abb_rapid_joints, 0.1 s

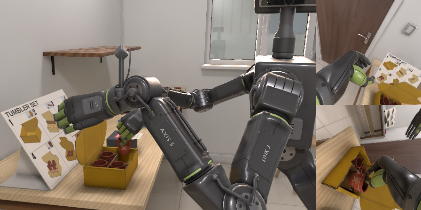R joints 60 17 -65 94 53 -56 -43, 539 76 124, 62 6 -79, -13 99 -2, 0, tips 16 36 124, 17 50 125, 6 45 63, -10 43 56, -22 42 51. L joints 16 52 19 118 55 -70 80, 515 381 314, 61 -63 -48, -71 -70 1, 40, tips 15 -19 124, 21 -74 126, 4 -74 125, -12 -75 122, -27 -77 109. Torso joints 408. Base. Camera 103 972 507, 31 -92 -24, -95 -32 1
T_ROB_R: MoveAbsJ [60.2,16.6,-64.6,93.5,52.8,-56.3,-43.0], vmax, fine, tool0;
T_ROB_R: g_MoveTo 0.0;
T_ROB_R: Set_thumb [15.6,36.2,124.1];
T_ROB_R: Set_index [17.5,49.9,125.2];
T_ROB_R: Set_middle [6.3,45.2,62.7];
T_ROB_R: Set_ring [-10.2,42.8,55.6];
T_ROB_R: Set_little [-21.8,41.8,50.6];
T_ROB_L: MoveAbsJ [16.2,52.1,19.3,118.1,54.7,-70.4,80.4], vmax, fine, tool0;
T_ROB_L: g_MoveTo 40.2;
T_ROB_L: Set_thumb [15.2,-19.0,124.4];
T_ROB_L: Set_index [21.0,-74.0,125.6];
T_ROB_L: Set_middle [4.1,-74.4,125.5];
T_ROB_L: Set_ring [-12.4,-75.3,121.7];
T_ROB_L: Set_little [-27.4,-77.1,109.1];
Set_torso [407.7];
Set_base [0.0,0.0,0.0];

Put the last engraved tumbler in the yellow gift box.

T_ROB_R: MoveAbsJ [57.2,16.2,-66.4,91.6,50.1,-53.2,-44.0], vmax, fine, tool0;
T_ROB_R: g_MoveTo 0.2;
T_ROB_R: Set_thumb [17.3,49.2,119.7];
T_ROB_R: Set_index [18.4,42.6,122.7];
T_ROB_R: Set_middle [6.3,44.4,63.2];
T_ROB_R: Set_ring [-10.6,42.3,55.9];
T_ROB_R: Set_little [-21.4,41.7,50.7];
T_ROB_L: MoveAbsJ [16.2,52.0,19.3,118.2,54.6,-70.4,80.5], vmax, fine, tool0;
T_ROB_L: g_MoveTo 40.4;
T_ROB_L: Set_thumb [14.7,-18.9,125.0];
T_ROB_L: Set_index [20.9,-74.7,125.9];
T_ROB_L: Set_middle [4.1,-74.8,125.6];
T_ROB_L: Set_ring [-12.5,-75.5,121.6];
T_ROB_L: Set_little [-27.3,-77.3,109.2];
Set_base [0.1,-0.2,0.0];
